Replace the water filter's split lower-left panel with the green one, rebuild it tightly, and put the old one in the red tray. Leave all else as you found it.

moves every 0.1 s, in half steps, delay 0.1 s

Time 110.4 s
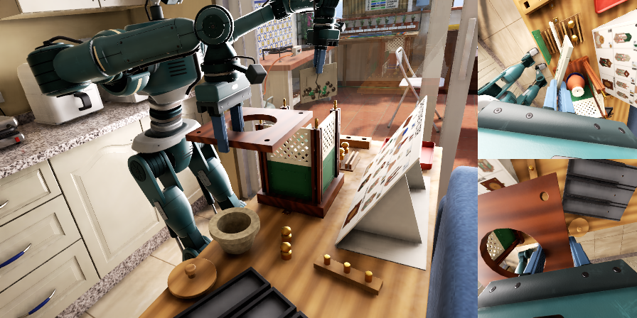C525 R493556389500600500447500415044e418512394 L560554510485598492546500411005e542498584

L495554524500462500500
L495552524500462500500
L495552524500462500500
L495554524500462500500
L495562524500464500500
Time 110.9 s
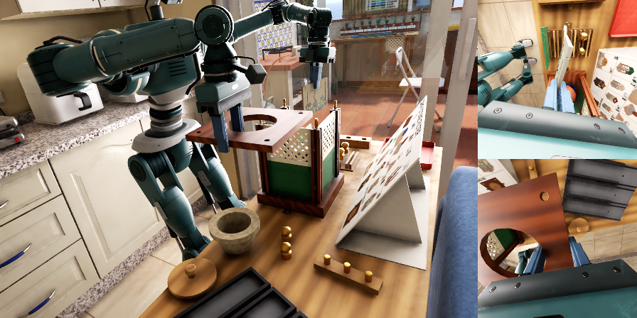C525 R493556389500600500447500415044e418512394 L559567515488598487572500430005e542502592

L494570522500466500500e496518521
L497580515500476500500
L499586506500486500500
L498590502
L500588500
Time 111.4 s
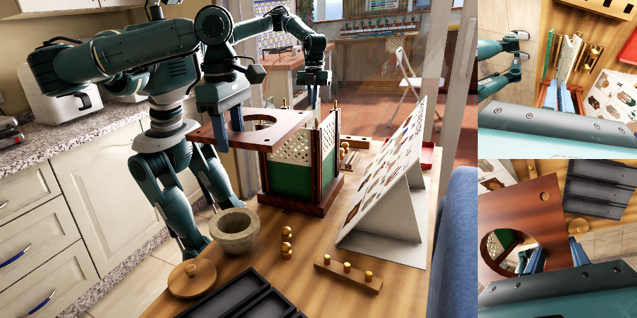C525 R493556389500600500447500415044e418512394 L558590519491599486585500448005e542511595

L500570500
L500548500
L500522500
hold
hold
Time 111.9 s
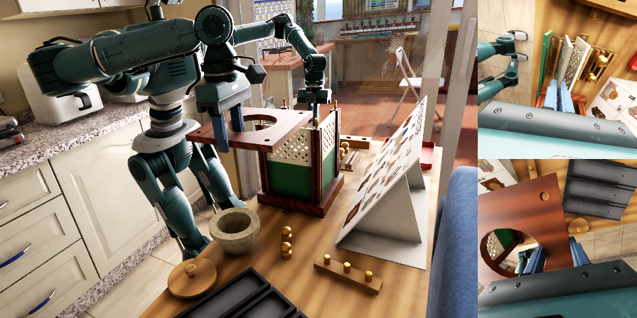C525 R493556389500600500447500415044e418512394 L558601519491599485585500448005e543515592

hold
L500510500500498500500
L500520500e502500491
L498528500
L500526500
L500526500
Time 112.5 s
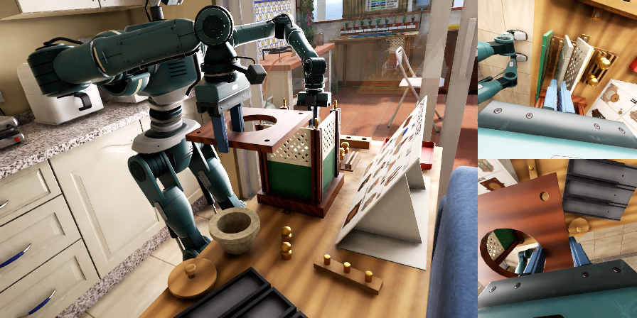C525 R493556389500600500447500415044e418512394 L558604519491599485586500448005e544516591

L500524500
L500522500
L500520500498500500517
L500514502
hold
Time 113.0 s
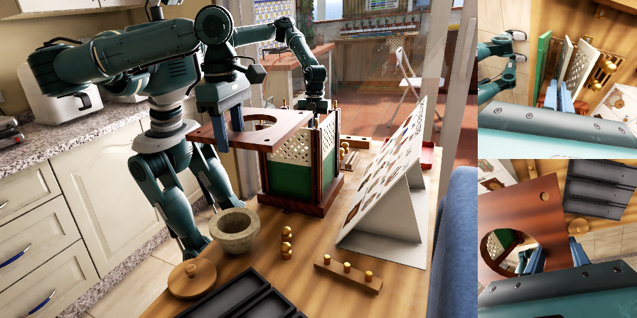C525 R493556389500600500447500415044e418512394 L558611519491598485586500448009e544519589

L500500500
hold
hold
hold
L498488500
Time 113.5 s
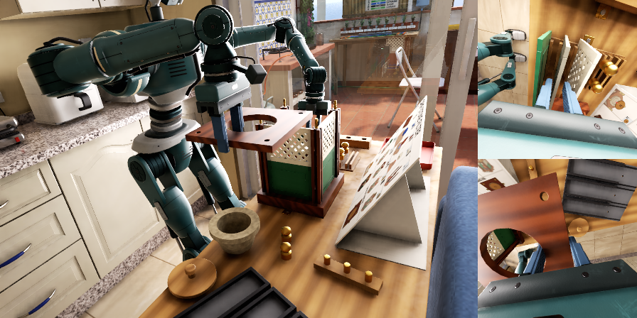C525 R493556389500600500447500415044e418512394 L558611519491598485586500448022e544519590

L498474500
L498452502
L495440505
L479456515
L462484524502500500503
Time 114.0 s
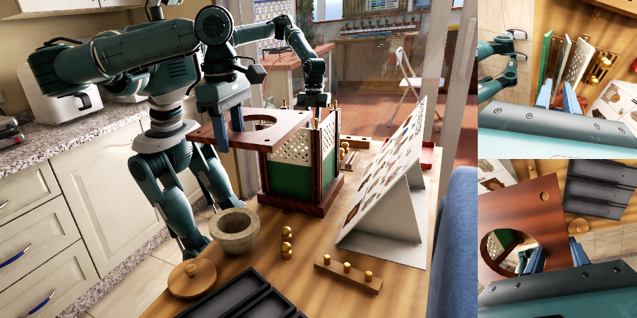C525 R493556389500600500447500415044e418512394 L557602520491598485586500448022e543516593

L462506524
L476512513
L489510506
hold
hold
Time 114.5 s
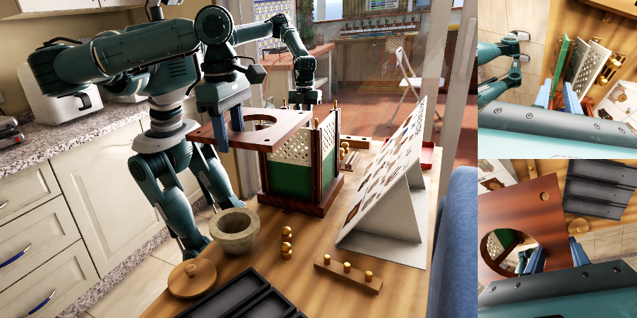C525 R493556389500600500447500415044e418512394 L550602524491599485586500448025e541515598

hold
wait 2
L500508500500500500497
L500518500
L498532500e505506487
L498538498498502500500
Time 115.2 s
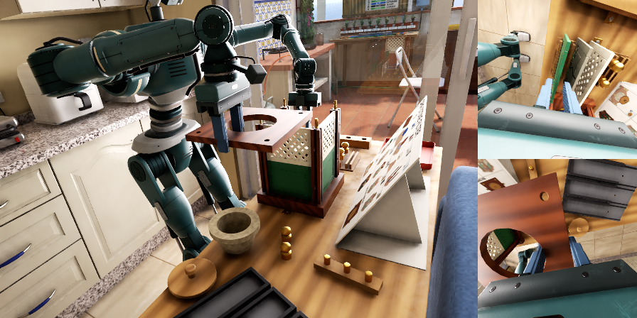C525 R493556389500600500447500415044e418512394 L550606524491599485586500448022e542516597

L500534498
L500524500
L500510500
hold
hold
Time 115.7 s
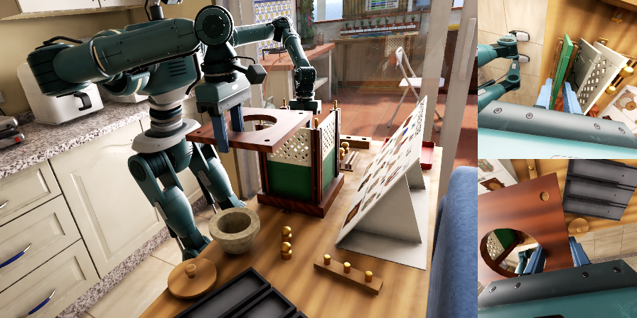C525 R493556389500600500447500415044e418512394 L550611524491598485585500448022e543518595

L500500500500500500478
hold
hold
hold
hold
hold
